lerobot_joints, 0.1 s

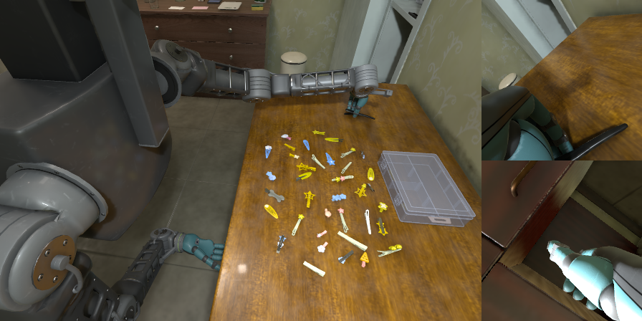R joints -4 3 -94 63 -98 -100 -60, 188 35 616, 71 0 70, 70 0 -71, 0, tips 65 95 80, 23 81 105, 4 85 111, -13 79 105. L joints 49 42 -28 60 11 -87 72, 638 590 776, 0 5 -100, -24 -97 -5, 11, tips 15 -32 124, 21 -57 125, 4 -58 125, -12 -57 122. Torso joints 208. Base. Camera 323 -344 1355, -12 71 -69, 99 15 -2
{"right_j1.pos": -4.2, "right_j2.pos": 3.1, "right_j3.pos": -94.4, "right_j4.pos": 62.6, "right_j5.pos": -98.3, "right_j6.pos": -99.9, "right_j7.pos": -60.4, "right_grip.pos": 0, "right_thumb_x.pos": 64.7, "right_thumb_y.pos": 95.3, "right_thumb_z.pos": 80.2, "right_index_x.pos": 23.1, "right_index_y.pos": 80.6, "right_index_z.pos": 104.8, "right_middle_x.pos": 4.4, "right_middle_y.pos": 84.6, "right_middle_z.pos": 111.2, "right_ring_x.pos": -13.0, "right_ring_y.pos": 78.9, "right_ring_z.pos": 105.4, "left_j1.pos": 48.8, "left_j2.pos": 41.6, "left_j3.pos": -28.5, "left_j4.pos": 60.1, "left_j5.pos": 10.5, "left_j6.pos": -87.4, "left_j7.pos": 72.4, "left_grip.pos": 11, "left_thumb_x.pos": 15.4, "left_thumb_y.pos": -31.5, "left_thumb_z.pos": 124.1, "left_index_x.pos": 21.1, "left_index_y.pos": -57.2, "left_index_z.pos": 125.4, "left_middle_x.pos": 4.3, "left_middle_y.pos": -57.6, "left_middle_z.pos": 125.3, "left_ring_x.pos": -12.2, "left_ring_y.pos": -56.8, "left_ring_z.pos": 121.7, "t1.pos": 207.5, "forward.pos": 0.0, "left.pos": 0.0, "turn_left.pos": 0.0}

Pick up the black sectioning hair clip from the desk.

{"right_j1.pos": -4.2, "right_j2.pos": 3.1, "right_j3.pos": -94.4, "right_j4.pos": 62.6, "right_j5.pos": -98.3, "right_j6.pos": -99.9, "right_j7.pos": -60.4, "right_grip.pos": 0, "right_thumb_x.pos": 64.7, "right_thumb_y.pos": 95.3, "right_thumb_z.pos": 80.2, "right_index_x.pos": 23.1, "right_index_y.pos": 80.7, "right_index_z.pos": 104.6, "right_middle_x.pos": 4.4, "right_middle_y.pos": 84.5, "right_middle_z.pos": 111.2, "right_ring_x.pos": -13.0, "right_ring_y.pos": 78.7, "right_ring_z.pos": 105.4, "left_j1.pos": 48.8, "left_j2.pos": 41.6, "left_j3.pos": -28.5, "left_j4.pos": 60.2, "left_j5.pos": 10.6, "left_j6.pos": -87.4, "left_j7.pos": 72.4, "left_grip.pos": 4, "left_thumb_x.pos": 15.4, "left_thumb_y.pos": -33.0, "left_thumb_z.pos": 124.1, "left_index_x.pos": 21.1, "left_index_y.pos": -53.5, "left_index_z.pos": 125.3, "left_middle_x.pos": 4.3, "left_middle_y.pos": -52.6, "left_middle_z.pos": 125.3, "left_ring_x.pos": -12.2, "left_ring_y.pos": -51.8, "left_ring_z.pos": 121.7, "t1.pos": 207.5, "forward.pos": -0.2, "left.pos": 0.0, "turn_left.pos": 0.0}
